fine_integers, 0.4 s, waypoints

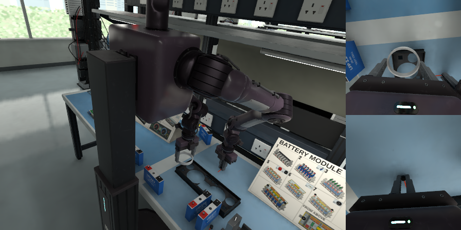R 434 -154 16, 0 0 -100, -14 -99 0, 12. L 254 -30 92, 0 0 -100, 98 -18 0, 87. Base. Camera -356 -542 764, 61 63 -48, 75 -65 9
43382,-15391,1622,-31328,2131,72,1187,25446,-2996,9173,-24071,-20136,16,8739,0,0,0

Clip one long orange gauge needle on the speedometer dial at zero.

39760,-15225,6557,-31005,5327,-7,7,26407,181,10486,-24026,-20276,102,7785,-4,11,1
